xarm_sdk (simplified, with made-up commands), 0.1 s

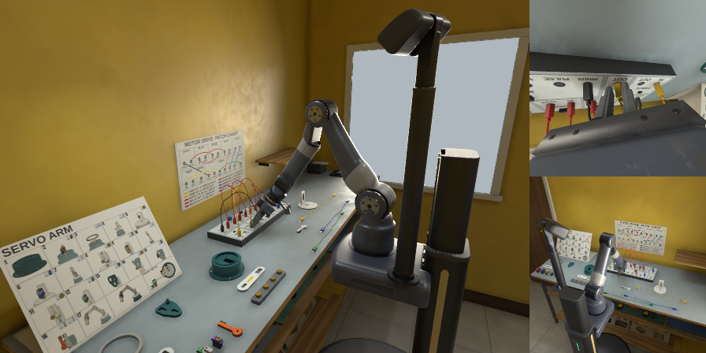R 555 18 53, 53 31 -79, -51 86 0, 17. Base. Camera -106 1036 606, 49 -83 -27, -87 -50 -3
arm.set_servo_cartesian([554.7, 17.6, 53.2, 180.0, 38.0, -149.4])
arm.set_gripper_position(130)
base.move(0.0, 0.0, 0.0)

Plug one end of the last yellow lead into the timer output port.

arm.set_servo_cartesian([545.8, 11.7, 65.0, 180.0, 38.0, -149.3])
arm.set_gripper_position(218)
base.move(0.0, 0.2, 0.0)
